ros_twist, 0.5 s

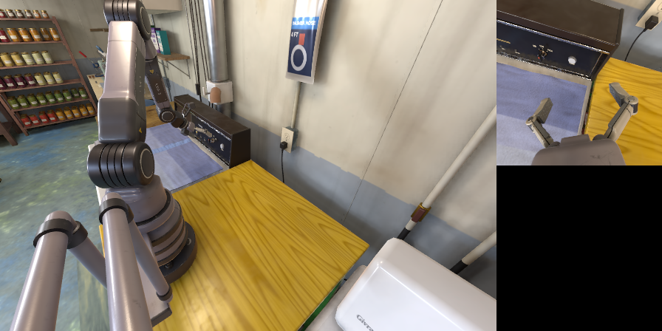R 299 337 179, 66 11 -74, 47 -84 29, 92. Camera 29 -427 583, 46 67 -58, 83 -56 0

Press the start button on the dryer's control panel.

finished: true
